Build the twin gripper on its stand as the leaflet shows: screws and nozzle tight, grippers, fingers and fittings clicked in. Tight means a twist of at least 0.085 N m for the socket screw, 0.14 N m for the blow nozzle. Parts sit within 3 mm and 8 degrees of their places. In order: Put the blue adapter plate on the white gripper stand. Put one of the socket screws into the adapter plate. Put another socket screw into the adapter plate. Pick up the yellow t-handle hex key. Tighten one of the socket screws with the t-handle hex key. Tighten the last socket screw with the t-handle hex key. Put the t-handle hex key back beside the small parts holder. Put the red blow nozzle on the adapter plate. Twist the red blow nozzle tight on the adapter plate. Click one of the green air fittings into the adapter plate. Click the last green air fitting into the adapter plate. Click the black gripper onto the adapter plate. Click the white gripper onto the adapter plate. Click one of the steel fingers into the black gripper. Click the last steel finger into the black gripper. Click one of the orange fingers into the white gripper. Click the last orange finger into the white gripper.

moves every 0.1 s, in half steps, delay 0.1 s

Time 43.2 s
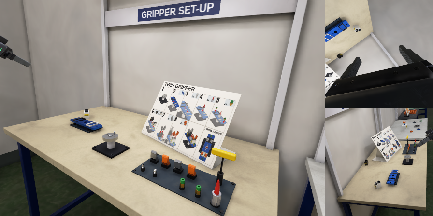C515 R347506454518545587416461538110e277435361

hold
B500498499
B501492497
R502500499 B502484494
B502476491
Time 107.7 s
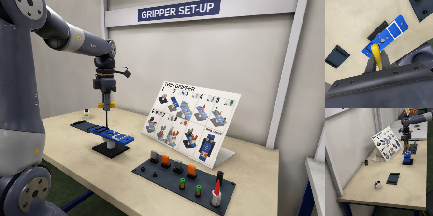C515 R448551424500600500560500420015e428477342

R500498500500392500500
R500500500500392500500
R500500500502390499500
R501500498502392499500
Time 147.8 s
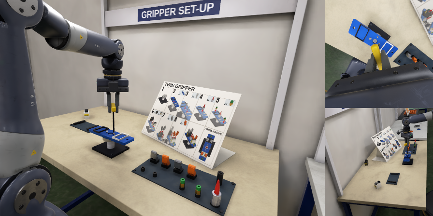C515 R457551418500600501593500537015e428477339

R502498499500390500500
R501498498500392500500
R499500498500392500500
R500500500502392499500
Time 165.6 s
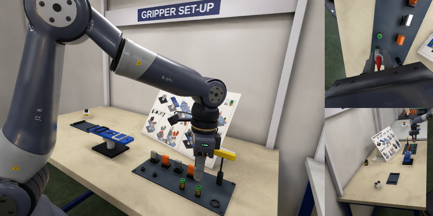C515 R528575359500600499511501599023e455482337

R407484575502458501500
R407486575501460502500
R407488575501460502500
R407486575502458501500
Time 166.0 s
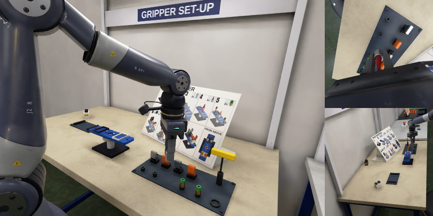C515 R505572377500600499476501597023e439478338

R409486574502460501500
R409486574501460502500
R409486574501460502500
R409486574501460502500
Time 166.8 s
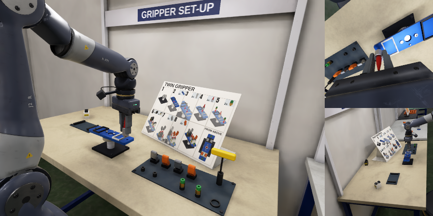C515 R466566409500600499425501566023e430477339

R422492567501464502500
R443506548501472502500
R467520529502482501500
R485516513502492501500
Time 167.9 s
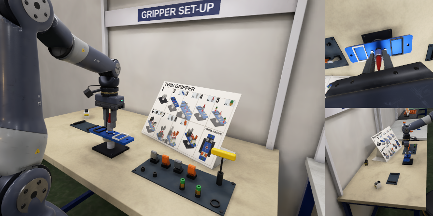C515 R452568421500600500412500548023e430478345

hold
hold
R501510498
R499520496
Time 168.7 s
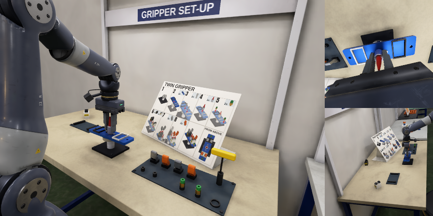C515 R452572420500600500412500548023e430478346

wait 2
R502504499500544500500
R502504499499588498500
R502504499499604498500
R502504499500606500500
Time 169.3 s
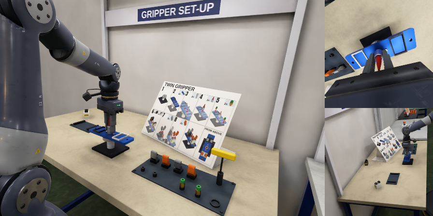C515 R452572421500600500438500579023e430478346

R502504499499606498500
R502504499499608498500
R502504499500606500500
R502504499498606499500
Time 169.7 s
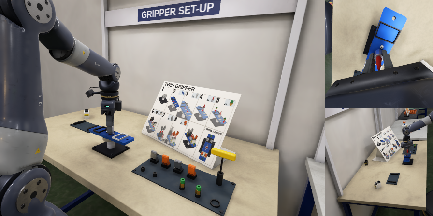C515 R452572421500600500502500600023e430478346

R502504499498606499500
R502504499500606500500
R502504499500608500500
R502504499498608501500
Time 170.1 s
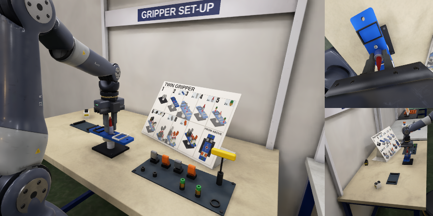C515 R452572421500600500578500563023e430478346

R502504499498606501500
R502504499498604501500
R502504499498606501500
R502504499498608501500
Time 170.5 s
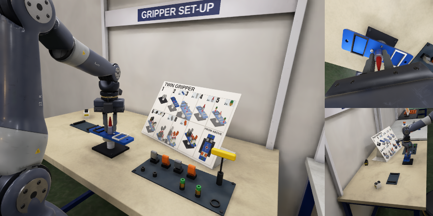C515 R452572421500600500600500499023e430478346

R502504499498608501500
R502504499498606501500
R501504498498606501500
R501504498498606501500
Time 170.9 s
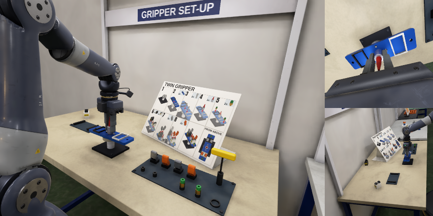C515 R452572421500600500562500422023e430478346

R501504498498604501500
R501504498498606501500
R501504498498608501500
R501504498498606501500
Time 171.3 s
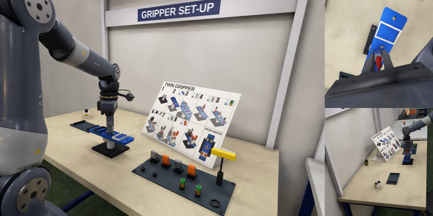C515 R453572421500600500499500400023e430478346

R501504498498606501500
R501504498498606501500
R501504498500606500500
R501504498500608500500
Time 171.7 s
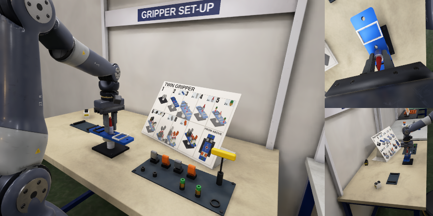C515 R452572421500600500429500429023e430478346

R501504498498608501500
R502504499500600500500
R502504499500562500500
R502504499500524500500
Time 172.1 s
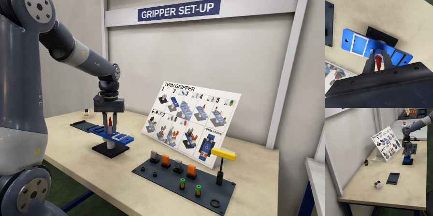C515 R452572420500600500400500499023e430478346

hold
hold
R502502499500500500510
R502500499500494500508
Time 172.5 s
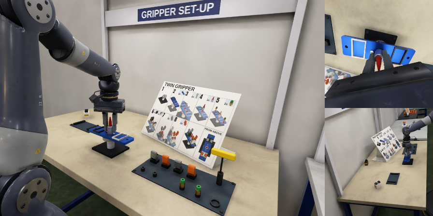C515 R452572420500600500400500509023e430478346

R502500499500458500500
R501498498500420500500
R499498498501402502500
R499498498501398502500
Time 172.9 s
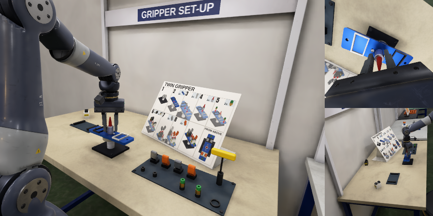C515 R453572420500600500405500469031e430478346

R502498499500400500500
R502498499500398500500
R500500500500398500500
R500500500501398502500
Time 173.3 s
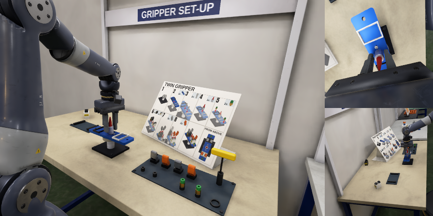C515 R453572421500600500445500417031e430478347

R501500498501398502500
R501500498500396500500
R500500500500398500500
R500498500501396502500
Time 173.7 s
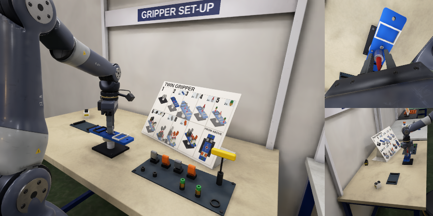C515 R453572420500600500518500402031e430478347

R502498499501396502500
R501500498500400500500
R499500498500400500500
R499500498500396500500
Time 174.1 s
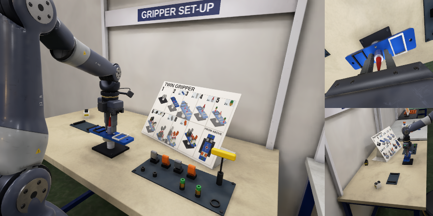C515 R453572421500600500581500441031e430478347

R500498500502396501500
R500500500501398502500
R501500498500400500500
R499500498500398500500
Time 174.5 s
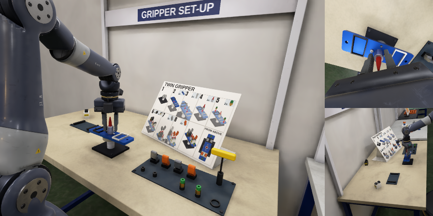C515 R453572421500600500599500515031e430478347

R499498498500396500500
R500498500500396500500
R502500499502398501500
R501500498501398502500
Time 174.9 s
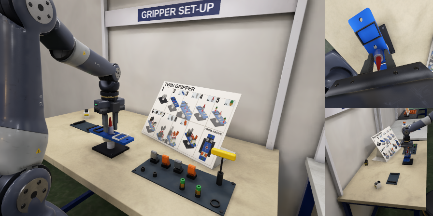C515 R452572421500600499561500579031e430478347

R499498498500400500500
R499498498502398499500
R499500498502396499500
R501500498500398500500
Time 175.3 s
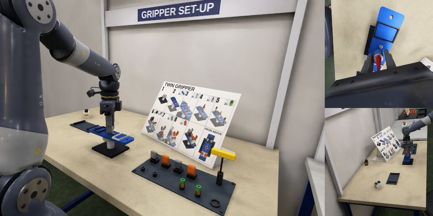C515 R452572420500600500479500598031e430478346

R502500499500400500500
R502498499501404502500
R499498498500440500500
R499500498500478500500
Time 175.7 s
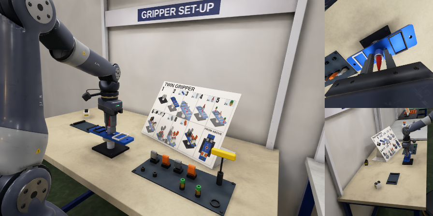C515 R453572421500600500421500561031e430478346

hold
hold
R502498499500500500469
hold
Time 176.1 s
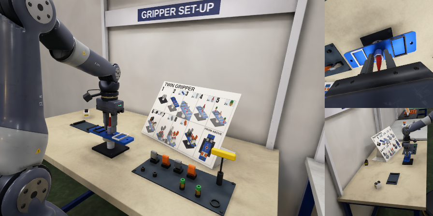C515 R452572420500600500418500558031e430478347

hold
hold
R501500498500508500500
R501500498500544500500
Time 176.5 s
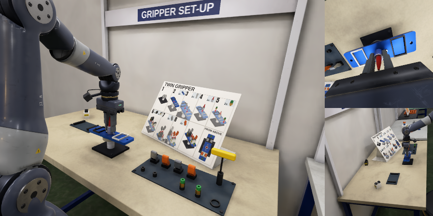C515 R452572421500600500419500558023e430478347

R499500498500582500500
R499500498500596500500
R499500498500602500500
R500500500500602500500
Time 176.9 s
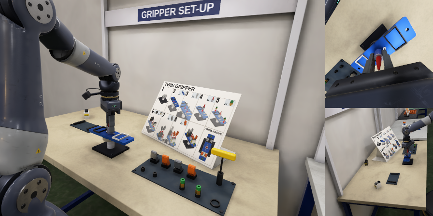C515 R452572421500600500457500590023e430478346

R500500500499602498500
R500500500499602498500
R500500500499602498500
R502500499500604500500
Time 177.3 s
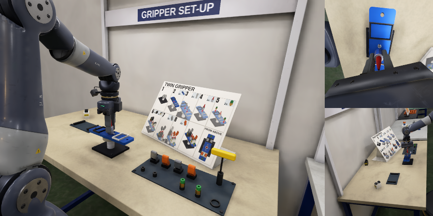C515 R452572421500600500530500595023e430478346

R502500499498602501500
R502500499498602499500
R502502499498604499500
R502500499498604501500
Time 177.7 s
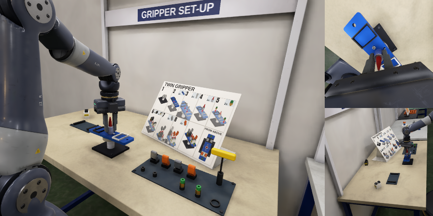C515 R452572421500600500588500547023e430478346

R502500499498602501500
R502500499498602501500
R502500499498600501500
R502500499498602501500
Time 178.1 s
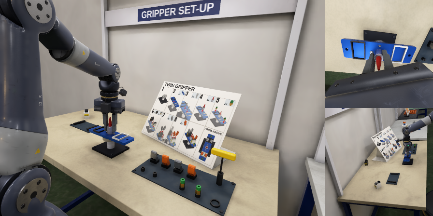C515 R452572421500600500596500472023e430478346

R502500499498602501500
R502500499498602501500
R502500499500602500500
R502500499500604500500
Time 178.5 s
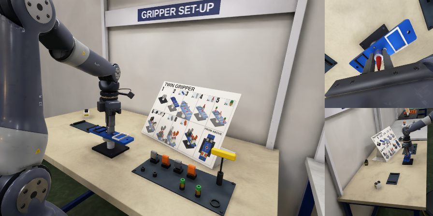C515 R452572421500600500542500409023e430478346

R504500499498602501500
R504500499498600501500
R503500497500604500500
R501500498499602498500
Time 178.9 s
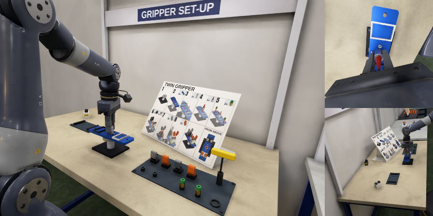C515 R452572421500600500467500406023e430478346

R501500498498602499500
R501500498498604501500
R501502498498604501500
R501500498498604501500
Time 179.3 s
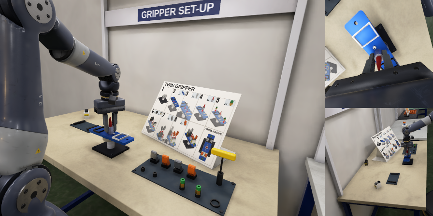C515 R452572421500600500416500446023e430478346

R501500498498594501500
R501500498498560501500
hold
hold
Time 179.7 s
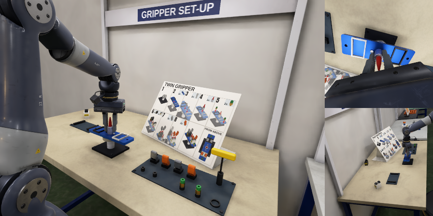C515 R452572421500600500400500508023e430478346

R501500498498500501500
hold
R501500498498500501510
R501500498498500501508
hold
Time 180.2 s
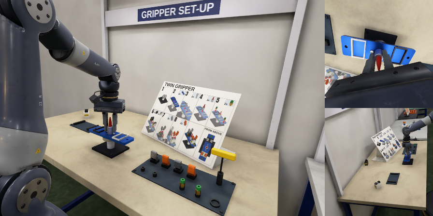C515 R453572420500600500400500509032e430478347

R500498500
R500498500500492500500
R500498500500458500500
R501500498500420500500
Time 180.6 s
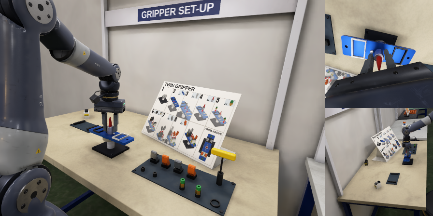C515 R453572421500600500400500507031e430478347

R501500498500400500500
R501500498501396502500
R500498500501396502500
R500498500502398501500
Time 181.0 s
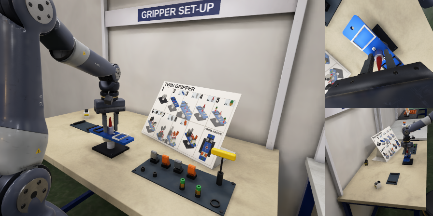C515 R453572420500600499423500436031e430478347

R502500499502396499500
R501500498500398500500
R499498498500400500500
R500498500500398500500
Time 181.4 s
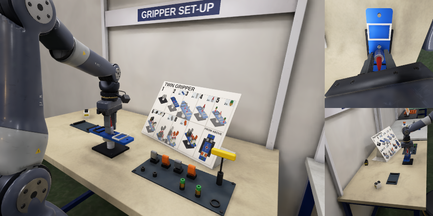C515 R453572420500600500480500402031e430478347

R502500499500396500500
R502500499501396502500
R500500500501398502500
R500498500500398500500
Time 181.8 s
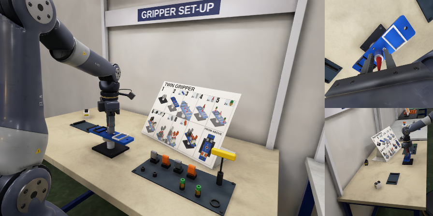C515 R453572421500600500554500416031e430478347

R499498498500396500500
R499500498500396500500
R501500498500400500500
R502500499500398500500
